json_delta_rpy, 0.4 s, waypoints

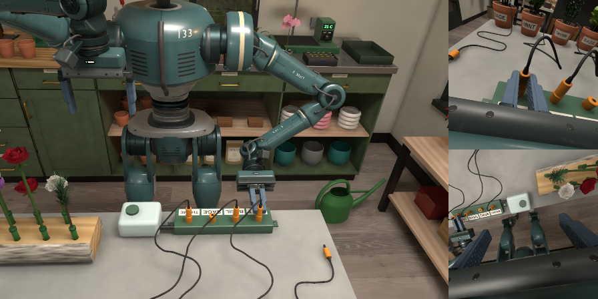R 405 -100 1229, 0 0 -100, 0 -100 0, 110. L 361 269 893, 97 1 -24, 1 -100 1, 14. Base. Camera 1048 101 1562, -82 7 -56, 6 100 4

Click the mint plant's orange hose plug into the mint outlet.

{"right": {"position": {"x": -0.4, "y": -0.2, "z": -0.1}}, "left": {"position": {"x": 0.0, "y": 0.0, "z": 0.9}, "rotation": {"roll": 0.0, "pitch": -0.3, "yaw": 0.0}, "grip": 0.31}, "base": {"forward": -0.6, "left": -0.2, "turn_left": 0.0}}
